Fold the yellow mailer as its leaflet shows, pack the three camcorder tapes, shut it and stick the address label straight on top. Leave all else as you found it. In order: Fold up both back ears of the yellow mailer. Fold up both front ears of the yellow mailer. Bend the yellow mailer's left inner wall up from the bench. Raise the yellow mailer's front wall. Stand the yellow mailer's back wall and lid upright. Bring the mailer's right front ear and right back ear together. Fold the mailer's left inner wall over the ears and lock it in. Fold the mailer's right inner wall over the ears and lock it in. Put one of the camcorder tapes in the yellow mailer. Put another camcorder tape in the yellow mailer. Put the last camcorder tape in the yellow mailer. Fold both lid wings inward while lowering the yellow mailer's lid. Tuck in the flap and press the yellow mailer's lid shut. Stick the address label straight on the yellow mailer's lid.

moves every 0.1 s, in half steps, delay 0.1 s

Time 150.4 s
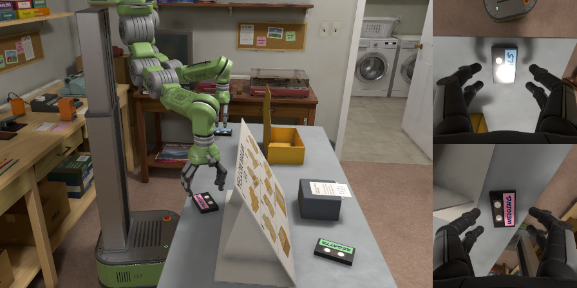C523 R492644497500600500406500465083t519450647i518549647m482549647r482450647e453579564 L508644649500600500511500599083t519549647i518451647m482451647r482549647e445595693

R499502501t500502500i500498500m500498500r500502500 L497502500t500498500i500501500m500502500r500498500
R500518503499498499500t500505500i500496500m500496500r500504500 L493518499t500495500i500504500m500504500r500496500
R500536506499496499500t500509500i500490500m500489500r500510500 L487536499t500497500i500501500m500501500r500499500
R497544506t500503500i500497500m500497500r500503500 L489542501i500502500m500502500r500498500
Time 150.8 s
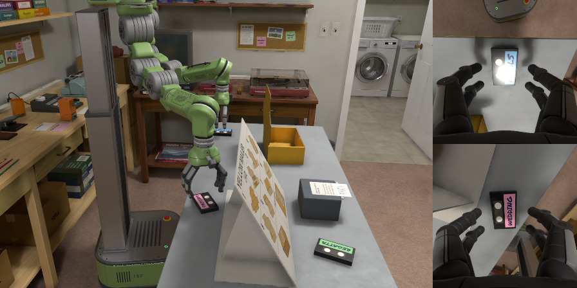C523 R492648497500600500407500464075t519455647i518546647m482545647r482454647e453581564 L507648649500600500511500599077t519546647i518453647m482453647r482547647e444597693

R497538503t500501500i500495500m500495500r500504500 L496540502500500500500t500494499i500510499m500510499r500490499
R497530503t500509499i500486498m500486498r500513498 L499532501t500498500i500504500m500504500r500496500
R497524503t500504500i500497500m500497500r500504500 L499524501t500497500i500505500m500505500r500495500
R499514501t500505500i500494500m500494500r500506500 L497514503t500498500i500503500m500503500r500497500
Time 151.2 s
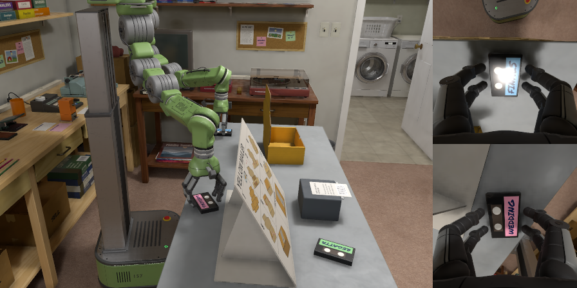C523 R492655497500600500407500463057t519462646i518535646m482535646r482463646e453583564 L506655649500600500511500599069t519543647i518458647m482458647r482542647e443599693

Rt500498501i500505501m500505501r500496501 L497506503t500492500i500511499m500511499r500489499
Rt500499500i500503500r500497500 Lt500498500i500503500m500503500r500497500
R497498503r500497500 Li500498500m500498500r500502500
Rt500503500i500496500m500496500r500504500 L497498500t500498500i500499500m500499500r500500501
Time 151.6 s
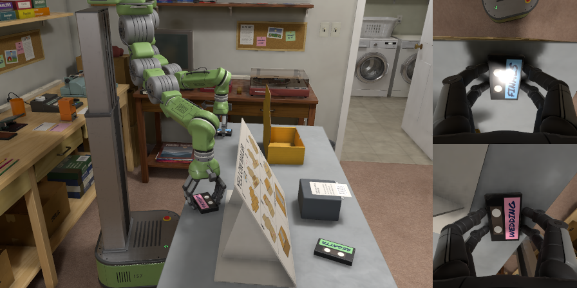C523 R492656497500600500407500464062t519461647i518539647m482539647r482460647e453584564 L506656649500600500511500599060t519539647i518463647m482463646r482537647e443600693

Rt500505500 Lt500495500r500499500
Rt500505500i500495500r500505500 Li500501500m500501500r500499500
Rt500505500i500495500m500495500r500505500 Lt500495500r500501500
Rt500504499i500495499m500495499r500505499 Lt500499500i500502500m500501500r500498500
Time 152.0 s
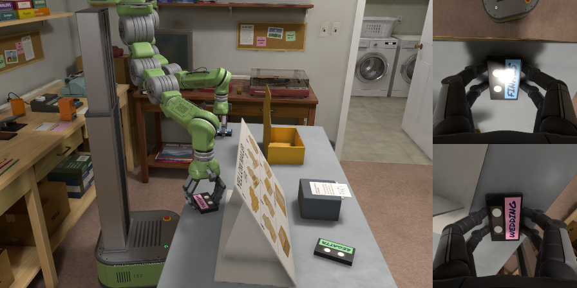C523 R492657497500600500407500463055t519464647i518536647m482536647r482464647e453584564 L506656648500600500511500599057t519535647i518462647m482462646r482537647e443600693

Rt500510498i500485497m500485497r500515497 Lt500493498i500512498m500511498r500488498
Rt500517496i500475494m500475494r500524494 Lt500487497i500522495m500521496r500478495
Rt500519496i500473493m500473493r500526493 Lt500482495i500527493m500526494r500474493
Rt500518495
Li500525494
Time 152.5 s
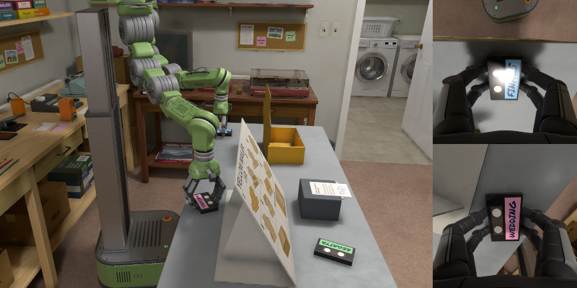C523 R492657497500600500407500464052t519466646i518534646m482534647r482466646e453584564 L506656648500600500511500599053t519533646i518465646m482465646r482534646e443600693

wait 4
R497494503 L497498503
hold
hold
hold
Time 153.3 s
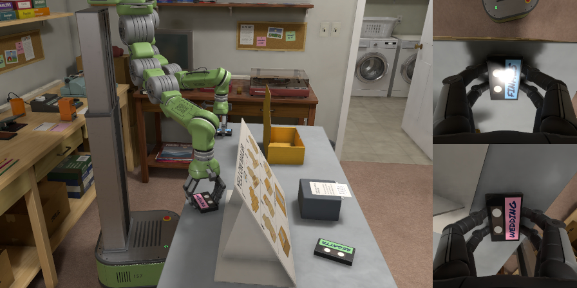C523 R492656497500600499407500464052t519466646i518534646m482534647r482466646e453584564 L506656649500600500511500599053t519533646i518465646m482465646r482534646e443600693

R496472504 L497476503
R495444506 L499450501
R488422519e491488516 L499428501e507482495
R478412534 L497416503
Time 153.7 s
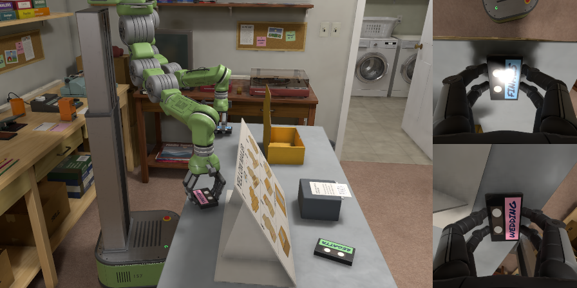C523 R492649498500600499407500463052t519466646i518534646m482534647r482466646e452582567 L506650649500600500511500599053t519533646i518465646m482465646r482534646e443597693

R471410547 L497408503
R469414550 L499410501
R471428547 L499424501
R478446537 L499440501
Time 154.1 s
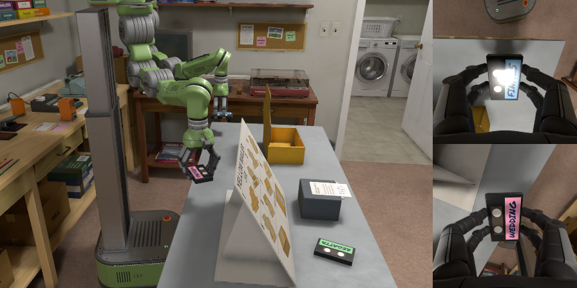C523 R486630507501600498407500463052t519466646i518534646m482534647r482466646e447578575 L506631649500600500511500599053t519533646i518465646m482465646r482534646e445588692

R487470521 L497466500
R493490507 Le501484499
Re501502496
hold
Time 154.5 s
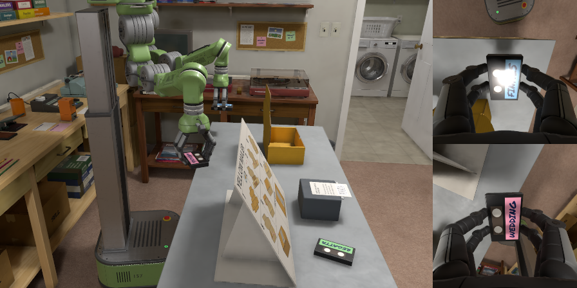C523 R484625511501600499407500464052t519466646i518534646m482534647r482466646e446577577 L506625649500600500511500599053t519533646i518465646m482465646r482534646e446584692

L497500503
hold
B500502497
B501507491
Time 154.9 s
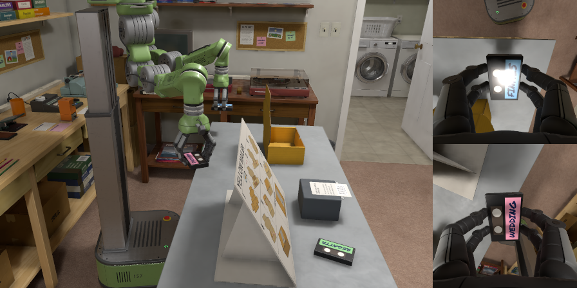C523 R484625511500600499407500464052t519466646i518534646m482534647r482466646e445577577 L506625649500600500511500599053t519533646i518465646m482465646r482534646e446584692

B501513483
B502519476
B502524470
B503529463
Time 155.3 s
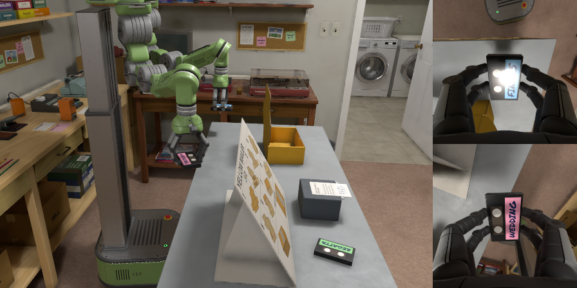C523 R476626512500600500405500469052t519466646i518534646m482534647r482466646e439577582 L505625648500600500516500599053t519533646i518465646m482465646r482534646e447585696

B504534457
B505538451
B506543445
B506547440
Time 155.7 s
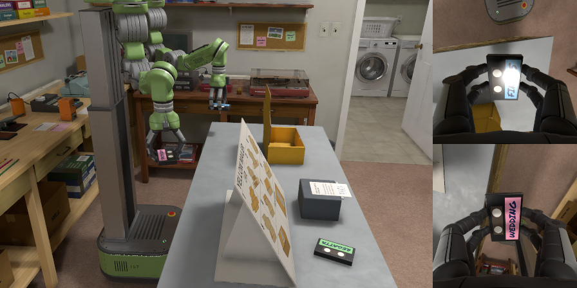C523 R455625518500600500402500482052t519466646i518534646m482534647r482466646e428577592 L502625650500600500529500596053t519533646i518465646m482465646r482534646e452585705

B507551435
B508553431
B508556427
B509559423
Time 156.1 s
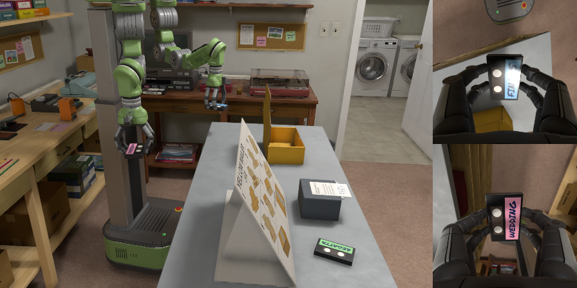C523 R426625532500600499400500502052t519466646i518534646m482534647r482466646e414577610 L499625651500600500548500588053t519533646i518465646m482465646r482534646e461584715

B509562420
B510564418
B510565416
R502496504 B511565415
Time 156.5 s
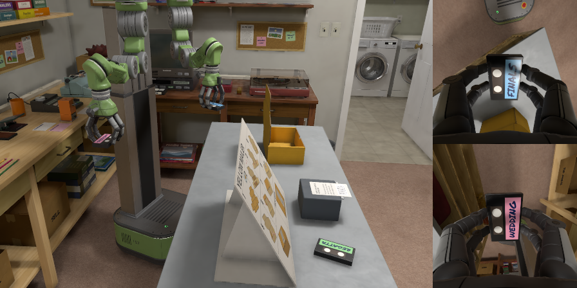C523 R396625556500600500403500525052t519466646i518534646m482534647r482466646e403577635 L495625654500600500567500574053t519533646i518465646m482465646r482534646e474584726

B510566415
B510566415
B510566414
B511565415
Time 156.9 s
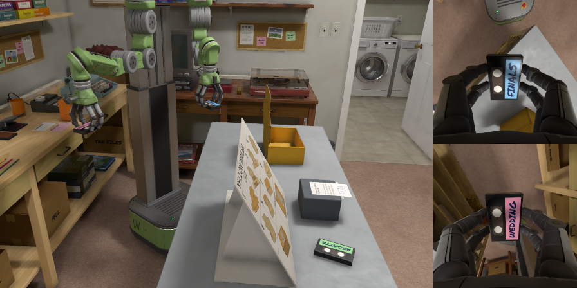C523 R369625592500600499415500552052t519466646i518534646m482534647r482466646e398577663 L492625659500600500586500552053t519533646i518465646m482465646r482534646e489584733

B510564417
B510562420
B509560423
B508557426
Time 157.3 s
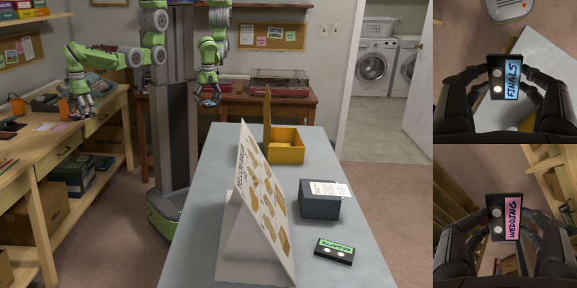C523 R356625624500600499428500569052t519466646i518534646m482534647r482466646e400577690 L490625663500600500595500532053t519533646i518465646m482465646r482534646e505584735

B508554429
B507551434
B506548439
B506543444
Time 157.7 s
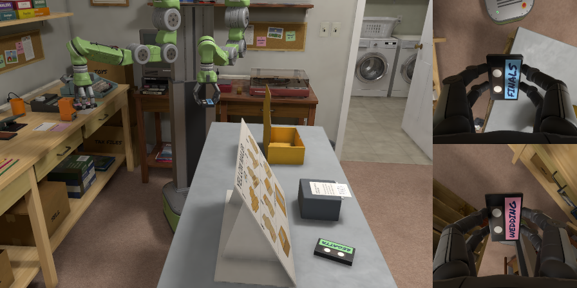C523 R350625660500600500445500584052t519466646i518534646m482534647r482466646e407577711 L490625667500600500599500510053t519533646i518465646m482465646r482534646e519584735

B505539449
B504534456
B503530462
B503525468
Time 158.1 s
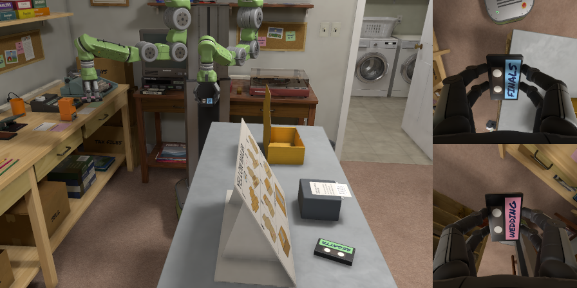C523 R351625679500600500456500590052t519466646i518534646m482534647r482466646e413577724 L490625669500600500600500498053t519533646i518465646m482465646r482534646e528584733

B502520474
B501514481
B501509489
hold
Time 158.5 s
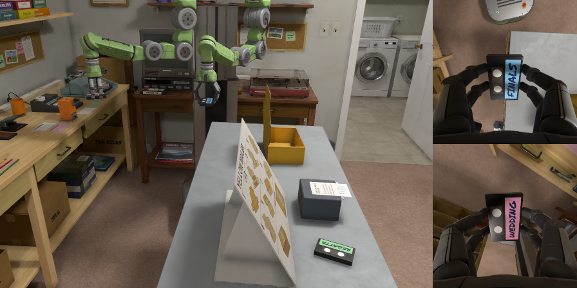C523 R352625691499600500462500593052t519466646i518534646m482534647r482466646e417577730 L490625671500600500600500490053t519533646i518465646m482465646r482534646e532584731

hold
hold
hold
hold
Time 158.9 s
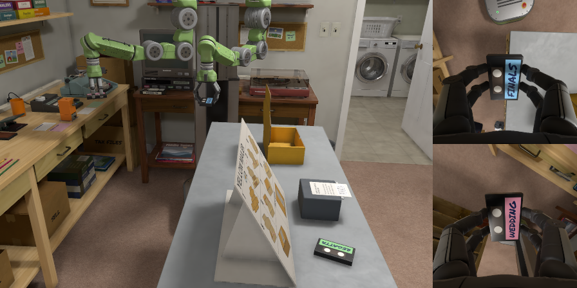C523 R351626691500600500462500593052t519466646i518534646m482534647r482466646e417577730 L489625670500600500600500490053t519533646i518465646m482465646r482534646e532584731

hold
hold
hold
hold
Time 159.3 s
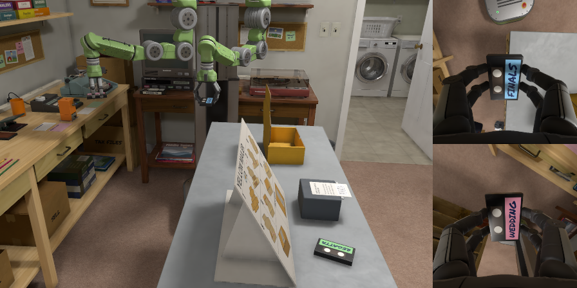C523 R352625691499600500462500593052t519466646i518534646m482534647r482466646e417577730 L490625670500600500600500490053t519533646i518465646m482465646r482534646e532584731

hold
B500501499
B500505498
B500511496
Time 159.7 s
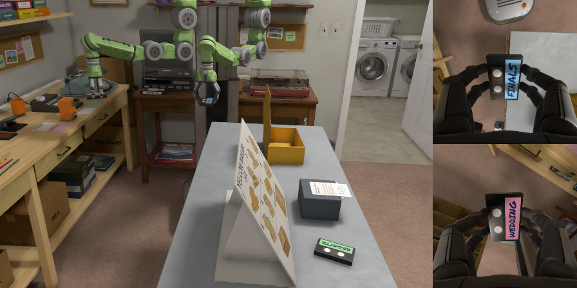C523 R351626691500600500463500593052t519466646i518534646m482534647r482466646e418577730 L490625670500600500600500490053t519533646i518465646m482465646r482534646e533584732

B500516493
B500522490
B500527488
B500533486
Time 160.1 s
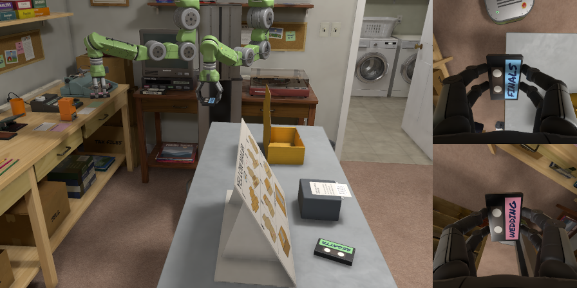C523 R357625695500600500465500594052t519466646i518534646m482534647r482466646e426577734 L495625672500600500599500488053t519533646i518465646m482465646r482534646e540585732

L503498503 B500538484
B500542482
B500546480
B500551477
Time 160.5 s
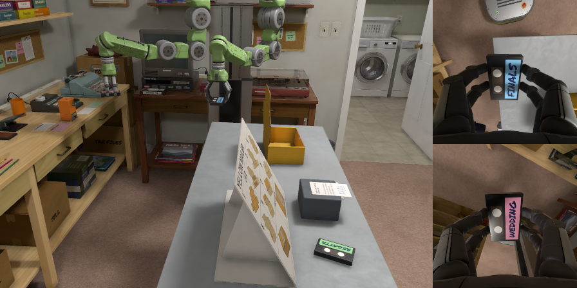C523 R370625705500600500470500595052t519466646i518534646m482534647r482466646e441577740 L506625674500600500599500483053t519533646i518465646m482465646r482534646e555584732

B500555475
B500559474
B500562473
B500566472
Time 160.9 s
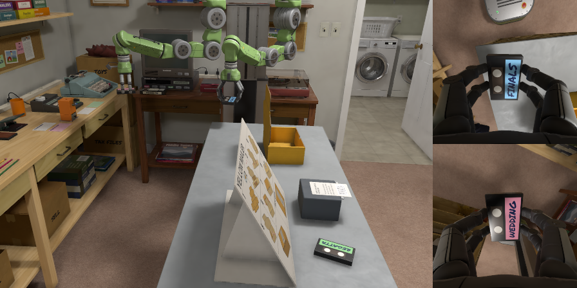C523 R391625719500600500478500597052t519466646i518534646m482534647r482466646e463577748 L524625677500600500597500475053t519533646i518465646m482465646r482534646e576584731

B501568470
B501570470
B501572469
B501573468
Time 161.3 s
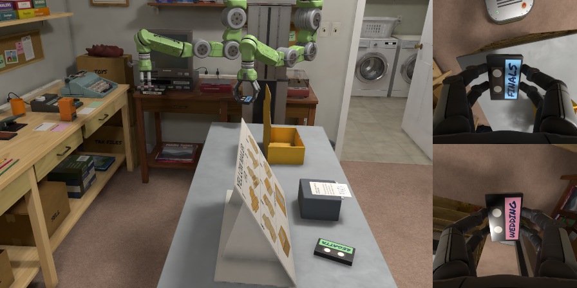C523 R416625732500600500487500599052t519466646i518534646m482534647r482466646e490577754 L545625678500600500594500466053t519533646i518465646m482465646r482534646e601584727

B501574467
B501575467
B501575467
B501576467
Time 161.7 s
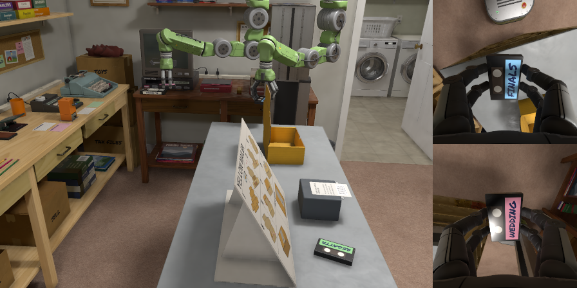C523 R441625743499600500495500600052t519466646i518534646m482534647r482466646e519577759 L564625678500600500591500458053t519533646i518465646m482465646r482534646e627584721

B501575467
B501573468
B500572469
B500571469
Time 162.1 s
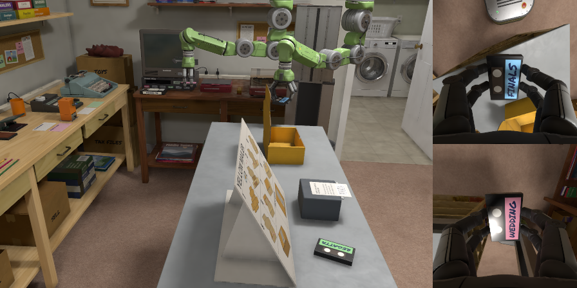C523 R473625753499600500506500600052t519466646i518534646m482534647r482466646e549577760 L589625675500600500586500448053t519533646i518465646m482465646r482534646e653584712

B501567470
B501565472
B500562473
B500559474
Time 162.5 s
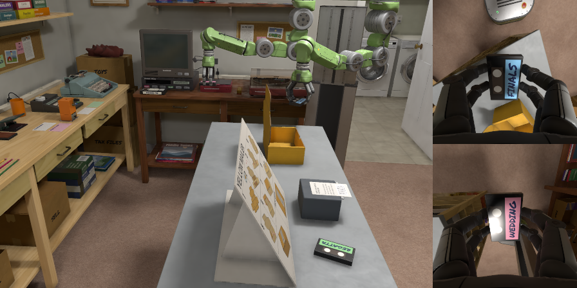C523 R496625758499600500514500599052t519466646i518534646m482534647r482466646e575577759 L605625672500600500581500442053t519533646i518465646m482465646r482534646e674584702

B500554476
B500550478
B500547480
B500542482
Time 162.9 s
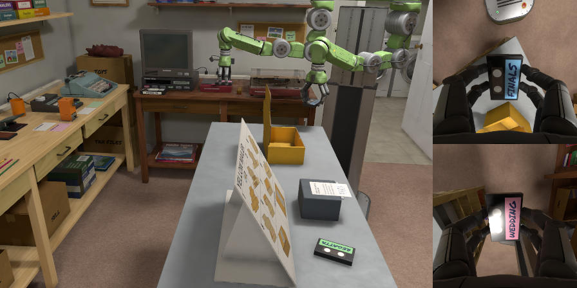C523 R519625761499600500521500598052t519466646i518534646m482534647r482466646e595577757 L622625667500600500577500436053t519533646i518465646m482465646r482534646e691584693

B500537484
B500532486
B500527488
B500521490
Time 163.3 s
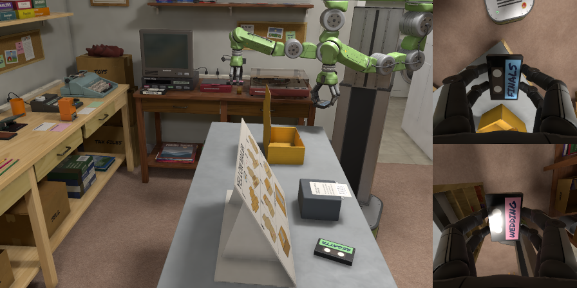C523 R532625762499600500525500597052t519466646i518534646m482534647r482466646e608577755 L630625663500600500574500433053t519533646i518465646m482465646r482534646e701584687

B500516493
B500511496
hold
hold
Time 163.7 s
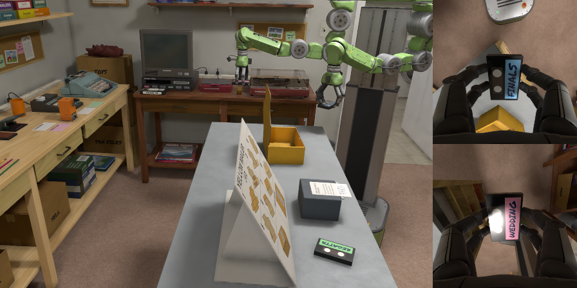C523 R537625762499600500527500596052t519466646i518534646m482534647r482466646e613577753 L634625662500600500573500431053t519533646i518465646m482465646r482534646e704584684

hold
hold
hold
hold
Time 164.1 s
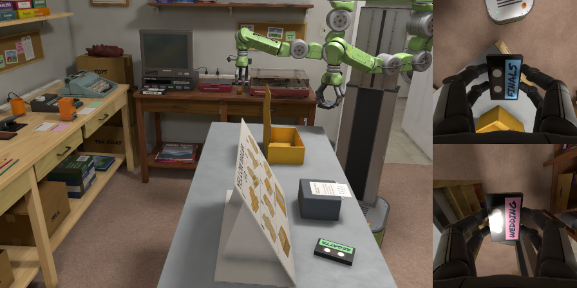C523 R536626763500600500527500596052t519466646i518534646m482534647r482466646e613577753 L633625662500600500573500431053t519533646i518465646m482465646r482534646e704584685

hold
hold
hold
hold
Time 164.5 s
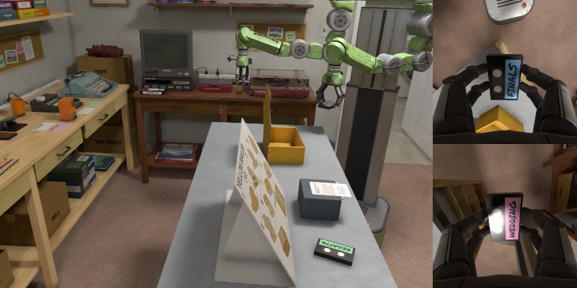C523 R537625762499600500527500596052t519466646i518534646m482534647r482466646e613577753 L634625662500600500573500431053t519533646i518465646m482465646r482534646e705584685

B500501499
B502504495
B505510489
B507517483
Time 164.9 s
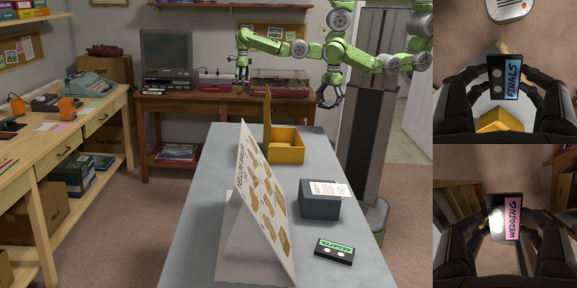C523 R537626764500600500528500596052t519466646i518534646m482534647r482466646e614577753 L633625662500600500572500431053t519533646i518465646m482465646r482534646e705584683

B510523477
B513529471
B516534464
B518539459
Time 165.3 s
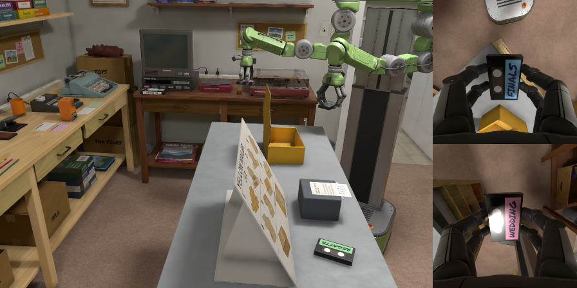C523 R547625767499600500535500594052t519466646i518534646m482534647r482466646e623577751 L635625658500600500567500426053t519533646i518465646m482465646r482534646e708585673

B520544454
B522548449
B525551444
R504496498 L504498498 B527555440
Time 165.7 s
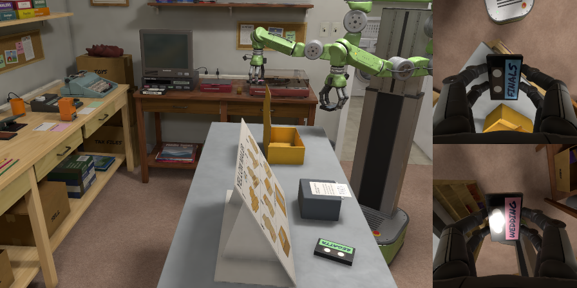C523 R566625773499600500550500587052t519466646i518534646m482534647r482466646e638577745 L635625652500600500554500416053t519533646i518465646m482465646r482534646e709584656

B529559438
B530562435
B531563433
B532564431
